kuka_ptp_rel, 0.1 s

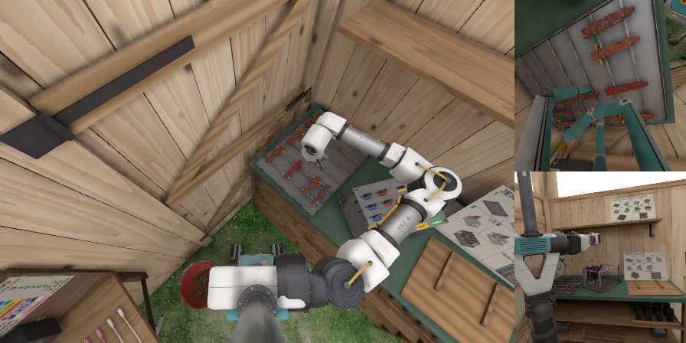R joints 98 57 -97 111 -103 88 151, 510 -254 132, 22 -16 -96, 13 98 -13, 52, tips 0 -27 200, -38 -22 122, -22 13 200. Torso joints 391. Base. Camera 52 -10 1034, 41 0 -91, -1 -100 -1

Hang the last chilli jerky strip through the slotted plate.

PTP_REL {A1 -1.46, A2 -2.17, A3 -0.30, A4 -2.32, A5 -0.99, A6 -0.59, A7 1.82}
GRIP(52.0)
